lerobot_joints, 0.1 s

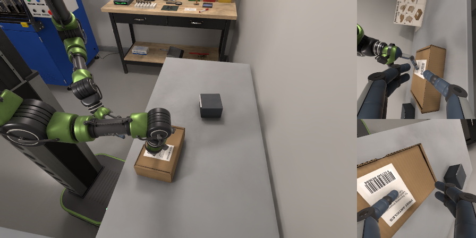R joints -24 25 65 6 -102 -53, 534 87 120, -5 63 -78, 30 75 59, 74, tips 0 -46 145, 12 45 147, -12 45 146. L joints -47 -35 116 -14 -48 42, 365 43 149, 92 -28 -28, -31 -9 -95, 26, tips 0 22 145, 12 -21 146, -12 -20 147. Torso joints 817. Base. Camera 737 -307 753, -22 62 -75, 94 33 0
{"right_j1.pos": -24.3, "right_j2.pos": 24.7, "right_j3.pos": 65.0, "right_j4.pos": 5.6, "right_j5.pos": -101.8, "right_j6.pos": -53.3, "right_grip.pos": 59, "right_thumb_x.pos": 0.0, "right_thumb_y.pos": -46.2, "right_thumb_z.pos": 145.4, "right_index_x.pos": 11.5, "right_index_y.pos": 44.9, "right_index_z.pos": 146.7, "right_middle_x.pos": -11.5, "right_middle_y.pos": 45.1, "right_middle_z.pos": 146.5, "left_j1.pos": -46.9, "left_j2.pos": -34.7, "left_j3.pos": 115.6, "left_j4.pos": -14.0, "left_j5.pos": -48.3, "left_j6.pos": 42.0, "left_grip.pos": 21, "left_thumb_x.pos": 0.0, "left_thumb_y.pos": 22.4, "left_thumb_z.pos": 145.2, "left_index_x.pos": 11.5, "left_index_y.pos": -20.7, "left_index_z.pos": 146.4, "left_middle_x.pos": -11.5, "left_middle_y.pos": -20.5, "left_middle_z.pos": 146.5, "t1.pos": 817.4, "forward.pos": 0.0, "left.pos": 0.0, "turn_left.pos": 0.0}

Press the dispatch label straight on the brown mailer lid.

{"right_j1.pos": -25.1, "right_j2.pos": 19.5, "right_j3.pos": 71.5, "right_j4.pos": 6.8, "right_j5.pos": -103.3, "right_j6.pos": -52.3, "right_grip.pos": 71, "right_thumb_x.pos": 0.0, "right_thumb_y.pos": -60.7, "right_thumb_z.pos": 143.7, "right_index_x.pos": 11.5, "right_index_y.pos": 45.2, "right_index_z.pos": 146.7, "right_middle_x.pos": -11.5, "right_middle_y.pos": 45.5, "right_middle_z.pos": 146.5, "left_j1.pos": -46.8, "left_j2.pos": -34.7, "left_j3.pos": 115.7, "left_j4.pos": -13.9, "left_j5.pos": -48.4, "left_j6.pos": 41.9, "left_grip.pos": 21, "left_thumb_x.pos": 0.0, "left_thumb_y.pos": 22.2, "left_thumb_z.pos": 145.0, "left_index_x.pos": 11.5, "left_index_y.pos": -20.3, "left_index_z.pos": 146.4, "left_middle_x.pos": -11.5, "left_middle_y.pos": -21.0, "left_middle_z.pos": 146.3, "t1.pos": 816.9, "forward.pos": 0.2, "left.pos": 0.0, "turn_left.pos": 0.0}
